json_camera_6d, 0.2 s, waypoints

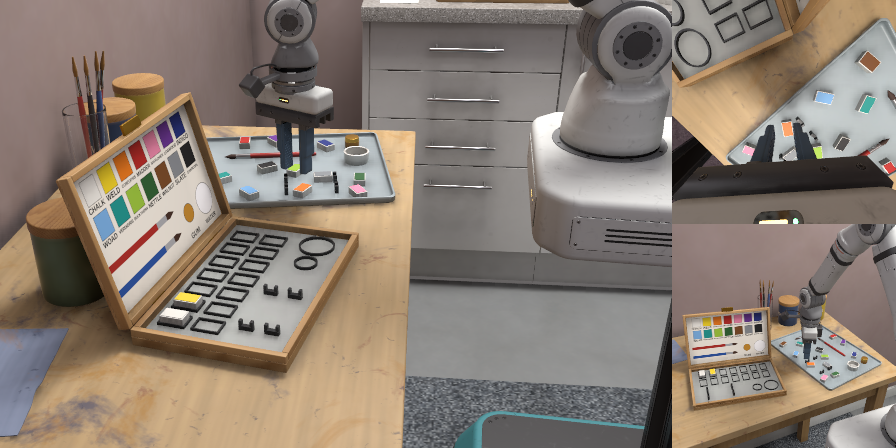R -61 -94 1258, 1 89 46, -83 -25 50, 26. Base. Camera 562, -1 -89 -46
{"arm": {"position": [-0.061, -0.094, 1.258], "rotation": [-0.556, 0.387, -0.736, -0.831, -0.248, 0.497], "gripper": 0.026}, "base": [0.000, 0.000, 0.000]}

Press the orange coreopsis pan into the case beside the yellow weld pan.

{"arm": {"position": [-0.053, -0.084, 1.286], "rotation": [-0.488, 0.413, -0.769, -0.872, -0.213, 0.440], "gripper": 0.026}, "base": [0.000, 0.000, 0.000]}
